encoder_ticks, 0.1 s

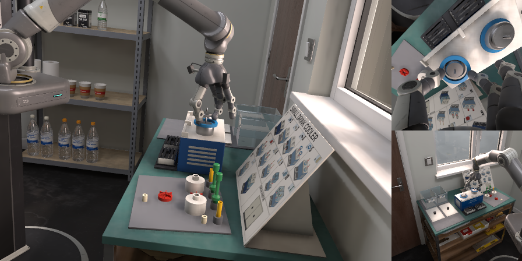R joints -45 42 -28 79 0 75 -82, 633 293 186, 1 2 -100, 27 96 2, 53, tips 0 -40 176, 30 94 176, 0 36 178, -30 95 176. Torso joints 729. Base. Camera 1107 -781 507, -41 86 -31, 88 46 11
1540,2523,1729,2947,2052,2902,1114,53,0,-40,176,30,94,176,0,36,178,-30,95,176,729,0,0,2048

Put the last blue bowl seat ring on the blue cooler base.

1541,2526,1731,2949,2056,2896,1115,37,0,-33,174,30,94,176,0,24,175,-30,94,176,729,0,0,2048
